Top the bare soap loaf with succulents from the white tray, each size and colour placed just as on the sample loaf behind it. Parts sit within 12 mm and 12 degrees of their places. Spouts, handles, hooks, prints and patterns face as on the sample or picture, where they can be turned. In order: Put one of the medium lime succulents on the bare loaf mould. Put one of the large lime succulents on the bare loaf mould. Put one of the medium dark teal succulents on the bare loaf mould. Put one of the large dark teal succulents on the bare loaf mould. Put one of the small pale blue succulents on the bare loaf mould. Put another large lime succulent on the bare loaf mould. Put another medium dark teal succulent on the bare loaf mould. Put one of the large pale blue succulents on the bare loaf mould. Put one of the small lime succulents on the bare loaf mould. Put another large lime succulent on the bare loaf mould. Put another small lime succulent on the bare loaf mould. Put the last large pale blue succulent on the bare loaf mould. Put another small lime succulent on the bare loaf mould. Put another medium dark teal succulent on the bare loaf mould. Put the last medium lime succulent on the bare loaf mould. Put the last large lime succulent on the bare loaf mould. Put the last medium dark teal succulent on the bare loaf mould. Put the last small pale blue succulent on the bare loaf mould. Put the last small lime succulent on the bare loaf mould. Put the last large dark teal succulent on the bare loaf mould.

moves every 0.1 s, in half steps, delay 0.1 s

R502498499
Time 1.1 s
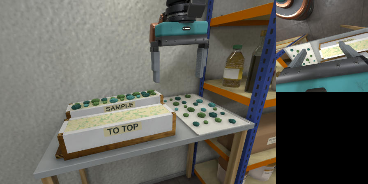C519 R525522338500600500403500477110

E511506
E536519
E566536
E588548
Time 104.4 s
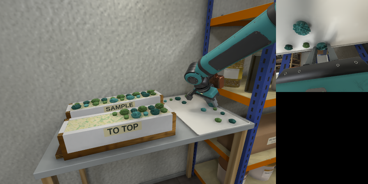C519 R597581419555580523461500592034

R501472498
R495452496
R489440491502498501500
R470440483502496501500
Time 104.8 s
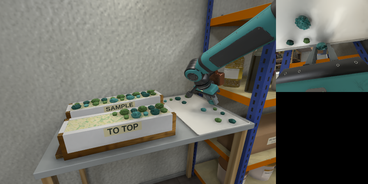C519 R597576418555580523461500592034

R453450473500492500500
R426460459500488500500
R408466450500486500500
R394466443500484500500
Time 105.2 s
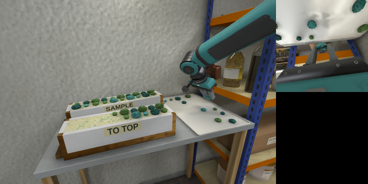C519 R587567413554580527456500590034

R391468441500484500500
R391468441500484500500
R391468440499484502500
R392468439499484502500
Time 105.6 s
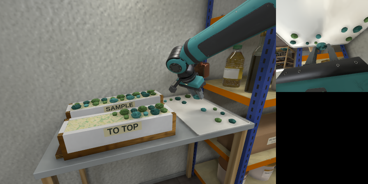C519 R567561403552579532447500585034

R391468440499484502500
R391466440500484500500
R390466441500484500500
R392468441499484502500
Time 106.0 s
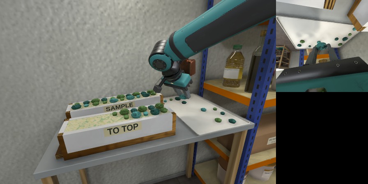C519 R547556392548579537439500579034

R391472441499484502500
R390478442499484502500
R388488439500482500500
R387494439499482501500
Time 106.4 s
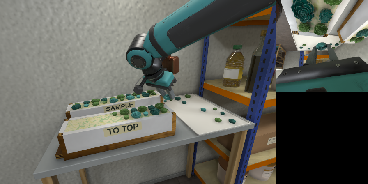C519 R527551381544580542431500572034

R389498439499482501500
R388498441500484503500
R388498439501484501500
R387498439500484500500
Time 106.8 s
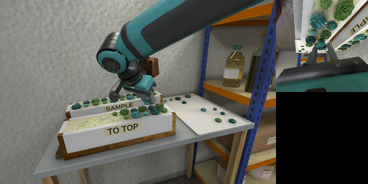C519 R506551370539580546423500564034

R389500441500484500500
R399504445498484501500
R414508451500486503500
R436506464500490503500
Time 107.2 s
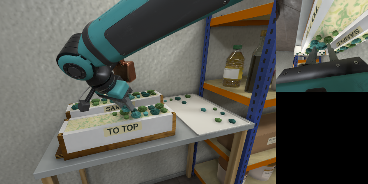C519 R486552360534580550417500556034

R458504477500494500500
R481500489
R494498494
hold
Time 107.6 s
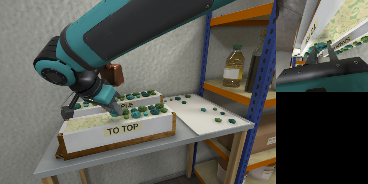C519 R478553356533580551415501553034

R502498499499500503500
hold
hold
R503506498
R503516498
